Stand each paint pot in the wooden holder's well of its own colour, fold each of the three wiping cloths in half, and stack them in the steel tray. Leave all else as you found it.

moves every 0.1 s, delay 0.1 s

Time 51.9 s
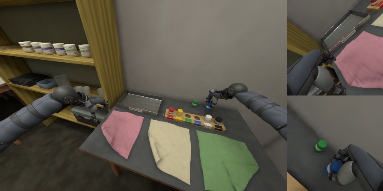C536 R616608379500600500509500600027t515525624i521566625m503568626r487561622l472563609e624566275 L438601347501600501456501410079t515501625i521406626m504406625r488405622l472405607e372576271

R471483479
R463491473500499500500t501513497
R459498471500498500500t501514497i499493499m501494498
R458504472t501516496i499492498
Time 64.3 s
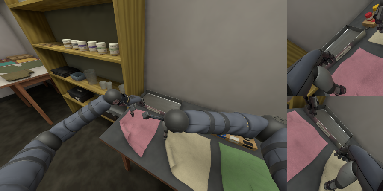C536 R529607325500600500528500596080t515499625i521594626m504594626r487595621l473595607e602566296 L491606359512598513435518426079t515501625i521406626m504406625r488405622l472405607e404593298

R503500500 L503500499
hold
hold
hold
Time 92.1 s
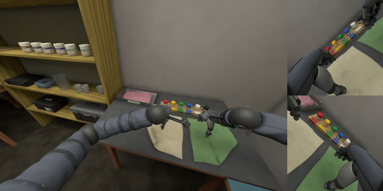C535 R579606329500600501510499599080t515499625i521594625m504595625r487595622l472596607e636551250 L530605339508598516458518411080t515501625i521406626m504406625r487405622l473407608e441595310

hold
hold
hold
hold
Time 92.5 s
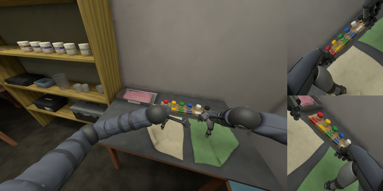C536 R578606328500600501510499599080t515499625i521594625m504595625r487595622l472596607e636550249 L529606339508598516458518411080t515501625i521406626m504406625r487405622l473407608e441595309

hold
hold
hold
hold
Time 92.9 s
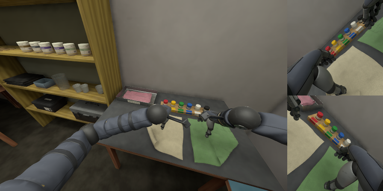C536 R579607328500600501510499599080t515499625i521594625m504595625r487595622l472596607e636550249 L529606339508598516458518411080t515501625i521406626m504406625r487405622l473407608e441595309

L501521498
L501541498
L501543498
L500534499
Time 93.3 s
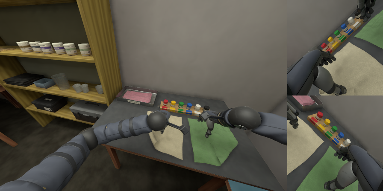C536 R579607328500600501510499599080t515499625i521594625m504595625r487595622l472596607e636550249 L530619338508598516458518411080t515501625i521406626m504406625r487405622l473407608e439601305

L500523499
L499515499
L493508498e491501499
L485503496
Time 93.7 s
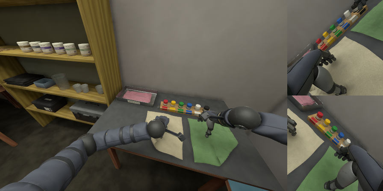C536 R578606328500600501510499599080t515499625i521594625m504595625r487595622l472596607e636550249 L529626337508598516458518411079t516500625i521406626m504406625r487405622l473407608e436604303

L476502494t499501500
L469502493
L466502492t497502499
L466502491t496503499
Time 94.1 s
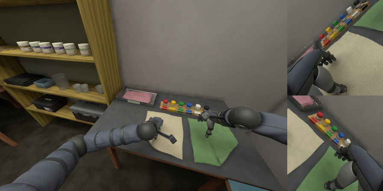C536 R578606328500600501510499599080t515499625i521594625m504595625r487595622l472596607e636550249 L517626334508598516458518411078t517499625i521406626m504406625r487405622l473407608e424605300

L467502491
L467502492t496504499e466495488
L466502492t496504499e465493487
L466502491t496505499e465493485
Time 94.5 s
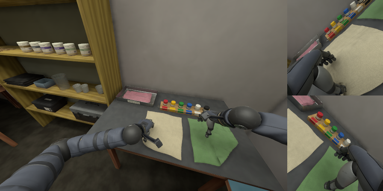C536 R578606328500600501510499599080t515499625i521594625m504595625r487595622l472596607e636551249 L505626331508598516458518411078t516499625i521406626m504406625r487405622l473406608e414604296

L466502491
R496501501 L468500492t496506499
R482508504 L480490497
R466515508 L496481507499501501500t498504499
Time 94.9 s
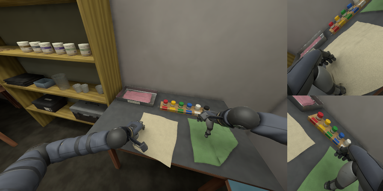C536 R577607329500600501511499599080t515499625i521594625m504595625r487595622l472596607e636550250 L492626328508598516458518411081t513502624i521406626m504406625r487405622l473406607e399601289

R459519510 L513484525495502503500t501500500
R458519511 L526491540492503505500t502498501
R459519511 L532494546491504505500t503497501e541484534
R462517509 L530495543491504504500
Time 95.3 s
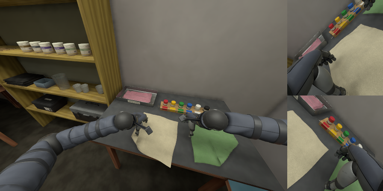C536 R557616333500600500511500599080t515499625i521594625m504595625r487595622l472596607e626552273 L500620342503600505453506412082t514502624i521406626m504406625r487405622l473406607e411594301

R476510504 L517497526495502503500
L505499508
hold
R500499499
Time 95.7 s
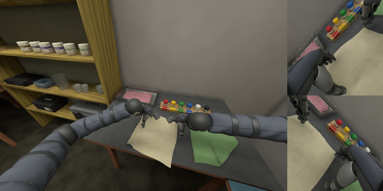C536 R551619334500600501511499599080t515499625i521594625m504595625r487595622l472596607e621553279 L505619349500600500452500412081t515501624i521406626m504406625r487405622l473406607e418592306

hold
hold
hold
R500500501 L499501501
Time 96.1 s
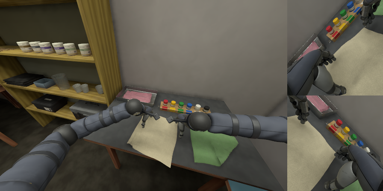C536 R551619335500600501510499599080t515499625i521594625m504595625r487595622l472596607e621553279 L505619349500600501452501412081t515501624i521406626m504406625r487405622l473406607e418592305

hold
hold
hold
hold
R485502489500505500500e490499513 L486502495500503500500
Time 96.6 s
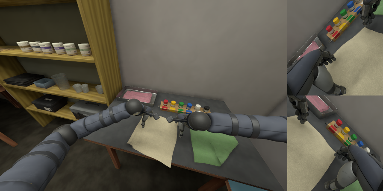C536 R551619335500600501510499599080t515499625i521594625m504595625r487595622l472596607e621553279 L504619349500600501452501412081t515501624i521406626m504406625r487405622l473406607e417592305

R472504480500510500500e478500526 L473505491500506500500
R470508480500510499500 L474511492500506499500
R476513484500508499500 L484515496
R488517491500505500500 L495517498499501500500
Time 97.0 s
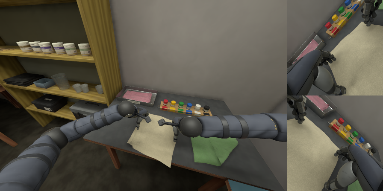C536 R541622328501600501523499597080t515499625i521594625m504595625r487595622l472596607e612555290 L496623346501600501446501416081t515501624i521406626m504406625r487405622l473406607e408593300

R498519497 L501515499
R501515500 L501511500
R500509500 L499507500
hold
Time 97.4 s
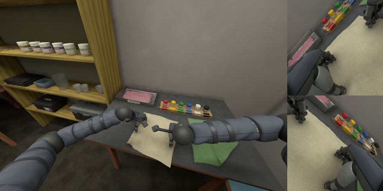C536 R538628326500600501526499597081t514499625i521594625m504595625r487595622l472596607e609559292 L495628346501600500445501416080t515501624i521406626m504406625r487405622l473406607e406595298

hold
R500503500
Rt502500500
Rt501504500i500496500m500495501r500496500l500497501 Lt500496500i500503500m500504500r500504500l500505502
Ri500495500r500495500l500496502 Lt500495500i500504500m500505500r500505500
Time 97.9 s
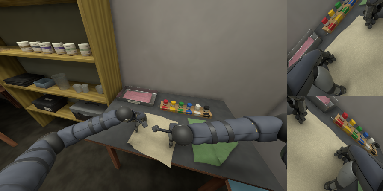C536 R538628327500600501526499597080t514499624i521594625m504595625r487595622l472596607e609559292 L495628346501600501445501416080t515501624i521406626m504405625r487405622l473406607e406595298

Rt501505500i500495500r500495500 Lr500505500l500505501
Rt501506500i500495500r500495500l501494502 Lt500494500i500504500m500505500r500505500l500504500
Ri500495500r500495500l501492501 Lt500494500i500504500m500505500r500505500l500504500
Rt501507500i500495500r500495500 Lt500494500i500504500m500505500r500505500l499505500
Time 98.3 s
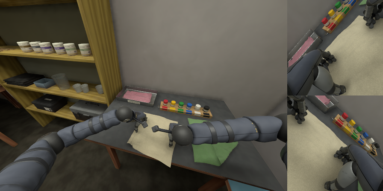C536 R538628327501600501526499597076t514500624i521588625m503594625r487589622l472591608e609559292 L495628346501600501445501416075t515498624i521410626m504407625r487411621l473413609e406595298

Rt501507500i500495500m501500500r500495500l500496500 Lt500494500i500504500m500500501r500505500l500505500
Rt501507501i500495500r500495500l499496500 Lt500493500i500504500r500505500l500505500
Rt501508501i500495500r500495500l500495500 Li500504500r500505500l500505500
Ri500495500r500495500 Lt500494500i500504500r500505500l500505500
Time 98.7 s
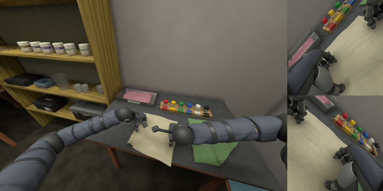C536 R538628327501600501526499597070t514503624i521582625m504595625r487582622l472582609e609559292 L495628346501600501445501416066t515492624i521415626m504408625r487418622l473420609e406595298

Rt501506500i500495500r500495500l500495500 Lt500494500i500504500r500505500l500505500
Rt501501500i500495500r500495500l500495500 Li500505500r500505500l500505500
Ri500495500r500495500l500495500 Lt500495500i500505500r500505500l500505500
Ri500495500r500495500l500495500 Lt500495500i500505500r500505500l500505500
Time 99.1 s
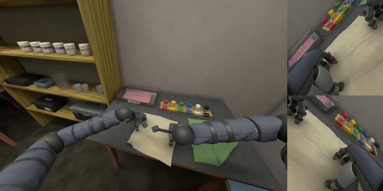C536 R538628327500600501526499597068t514503624i521578625m504595625r487576622l473576609e609559292 L495628346501600501445501416060t515489624i521420626m504408626r487424622l473426609e406595298

Ri500495500r500495500l500495500 Lt500495500i500505500r500505500l500505500
Ri500495500m500501500r500495500l500495500 Lt500495500i500506500r500505500l500505500
Ri500494500r500495500l500495500 Lt500495500i500506500r500505500l500505500
Rr500495500l500495500 Lt500495500i500506500r500505500l500505500
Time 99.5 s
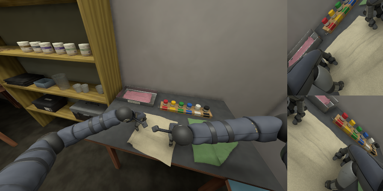C536 R538628327500600501526499597068t514503624i521577626m504594625r487570622l472571609e609559292 L495628346501600501445501416056t515487624i521425626m504408626r487430622l472431609e406595298

Rt501509500i500496499m500498500r500511500l500512500 Lt500495500i500507499r500505500l500505500
Rt501522499i500489498m500494500 Lt500495500i500508499r500505500l500505500
Rt502534496i500483496m500490500r500510500 Lt500495500r500505500l500505500
Rt503537494i500481496m500489499r500501500l500502500 Lt500494500i500505500r500505500l500505500
